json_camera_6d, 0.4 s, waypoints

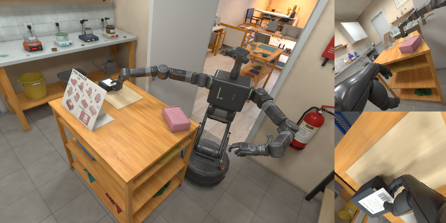R -477 -233 1666, -87 -10 49, 17 86 48, 24, tips 15 27 125, 24 66 125, 7 66 125, -10 40 66, -21 39 60. L 416 248 1153, -38 55 74, 87 49 9, 59, tips 16 -10 124, 23 -84 125, 6 -84 125, -10 -40 66, -21 -39 60. Base. Camera 1807, 11 -79 -60
{"right": {"position": [-0.477, -0.233, 1.666], "rotation": [0.465, -0.497, 0.733, 0.171, 0.862, 0.477], "gripper": 0.024, "thumb": [0.015, 0.027, 0.125], "index": [0.024, 0.066, 0.125], "middle": [0.007, 0.066, 0.125], "ring": [-0.010, 0.040, 0.066], "little": [-0.021, 0.039, 0.060]}, "left": {"position": [0.416, 0.248, 1.153], "rotation": [0.313, -0.677, 0.667, 0.868, 0.488, 0.088], "gripper": 0.059, "thumb": [0.016, -0.010, 0.124], "index": [0.023, -0.084, 0.125], "middle": [0.006, -0.084, 0.125], "ring": [-0.010, -0.040, 0.066], "little": [-0.021, -0.039, 0.060]}, "base": [0.000, 0.000, 0.000]}

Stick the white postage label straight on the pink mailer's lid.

{"right": {"position": [-0.476, -0.233, 1.666], "rotation": [0.464, -0.497, 0.733, 0.171, 0.862, 0.476], "gripper": 0.016, "thumb": [0.015, 0.034, 0.125], "index": [0.024, 0.061, 0.125], "middle": [0.007, 0.061, 0.125], "ring": [-0.010, 0.040, 0.066], "little": [-0.021, 0.039, 0.060]}, "left": {"position": [0.416, 0.248, 1.153], "rotation": [0.313, -0.677, 0.667, 0.868, 0.488, 0.088], "gripper": 0.059, "thumb": [0.016, -0.010, 0.124], "index": [0.024, -0.083, 0.125], "middle": [0.006, -0.084, 0.125], "ring": [-0.010, -0.040, 0.066], "little": [-0.021, -0.039, 0.059]}, "base": [0.000, 0.000, 0.000]}
